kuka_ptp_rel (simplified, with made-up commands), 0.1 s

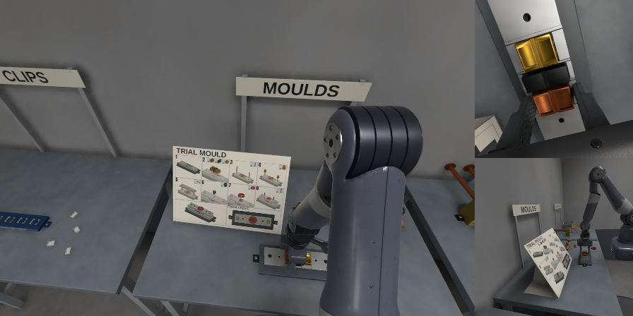R joints -14 45 117 0 18 -85, 363 76 48, 0 0 -100, -99 -14 0, 46. Torso joints 586. Base. Camera 21 173 796, 70 17 -69, 24 -97 0

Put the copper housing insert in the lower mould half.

GRIP(54.4)
